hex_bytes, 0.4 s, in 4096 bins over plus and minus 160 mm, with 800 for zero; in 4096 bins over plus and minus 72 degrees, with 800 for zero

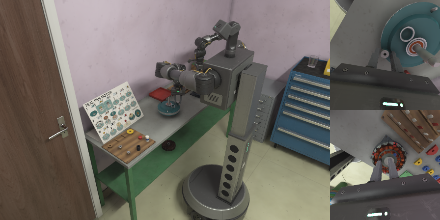R 285 937 1962, 0 100 -1, -18 1 98, 19. L 104 1049 1715, 0 100 -1, -100 0 10, 31. Base. Camera 1121, 0 55 84, 100 0 0

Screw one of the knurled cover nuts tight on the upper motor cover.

800800800800800800D4A8078008018018024EBD8E800800800
